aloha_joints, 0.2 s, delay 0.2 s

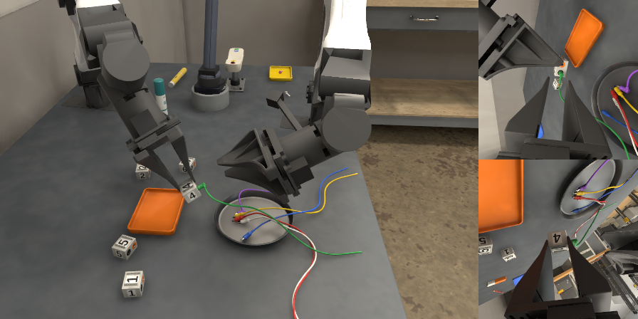R joints 39 35 75 30 75 16, 446 84 88, 33 59 -74, -55 75 37, 24. L joints -2 15 116 15 31 41, 427 153 115, 32 -84 -43, -20 38 -90, 24. Camera 897 274 464, -80 -17 -57, -21 98 -1
[-0.037, 0.255, 2.025, 0.263, 0.542, 0.720, 0.32, 0.681, 0.610, 1.306, 0.521, 1.313, 0.279, 0.32]

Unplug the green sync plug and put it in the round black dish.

[-0.037, 0.257, 2.026, 0.240, 0.548, 0.735, 0.32, 0.681, 0.605, 1.308, 0.511, 1.299, 0.290, 0.19]
